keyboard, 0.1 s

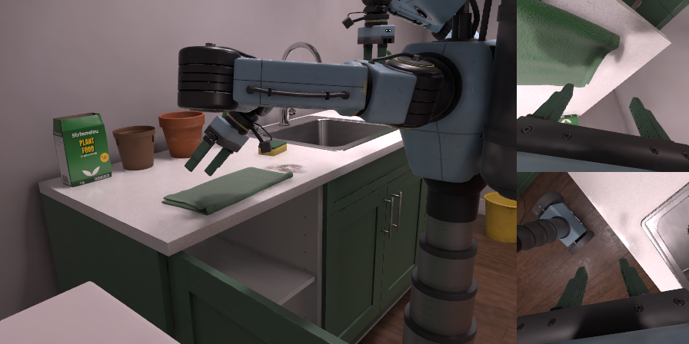R 333 90 1258, 0 100 -1, -36 1 93, 50. L -140 269 921, -66 74 -10, -31 -39 -87, 88. Camera 1277, -1 30 96, 100 3 0

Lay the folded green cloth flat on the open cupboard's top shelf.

L> a1 w1 i1 q4 z2
